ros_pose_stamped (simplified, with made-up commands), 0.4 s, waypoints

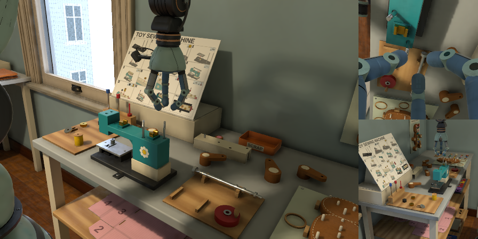R 421 -7 205, 0 0 -100, 96 -28 0, 26, tips 0 -23 146, 17 10 145, -18 10 146. Base. Camera -125 -429 435, 76 53 -37, 58 -81 5
pose: {position: {x: 0.4208, y: -0.0072, z: 0.2046}, orientation: {x: -0.801, y: -0.599, z: -0.001, w: 0.001}}
gripper: {position: 0.0265}
thumb: {thumb_x: 0.0000, thumb_y: -0.0230, thumb_z: 0.1461}
index: {index_x: 0.0172, index_y: 0.0102, index_z: 0.1453}
middle: {middle_x: -0.0179, middle_y: 0.0105, middle_z: 0.1457}
base: {forward: 0.0000, left: 0.0000, turn_left: 0.000}

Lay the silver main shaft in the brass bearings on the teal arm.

pose: {position: {x: 0.4572, y: -0.1458, z: 0.1963}, orientation: {x: -0.739, y: -0.673, z: 0.004, w: -0.001}}
gripper: {position: 0.0300}
thumb: {thumb_x: 0.0000, thumb_y: -0.0230, thumb_z: 0.1471}
index: {index_x: 0.0202, index_y: 0.0112, index_z: 0.1463}
middle: {middle_x: -0.0199, middle_y: 0.0115, middle_z: 0.1467}
base: {forward: 0.0002, left: -0.0003, turn_left: 0.000}
